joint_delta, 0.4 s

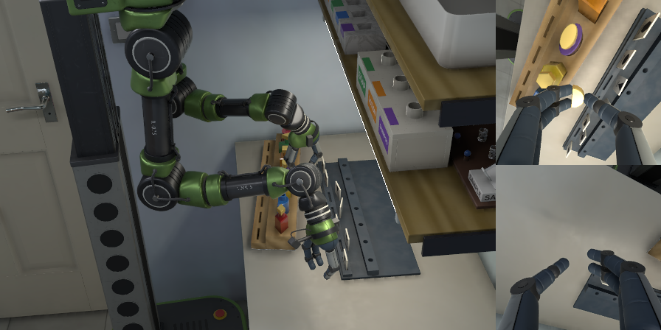R joints 18 -12 115 -30 -76 -130, 394 -379 940, 1 0 -100, -38 93 0, 27, tips 0 -23 146, 12 22 147, -12 21 146. L joints -37 -3 107 -30 -79 -131, 434 22 943, -3 0 -100, 97 24 -2, 14, tips 0 16 144, 12 -16 146, -12 -16 146. Torso joints 756. Base. Camera 113 -1528 2108, 8 81 -59, 99 -14 -5

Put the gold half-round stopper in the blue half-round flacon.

R500500500500500500499t500500500i500500500m500500500 L425470558561523386486t500490496i500509497m500509497 B500500500
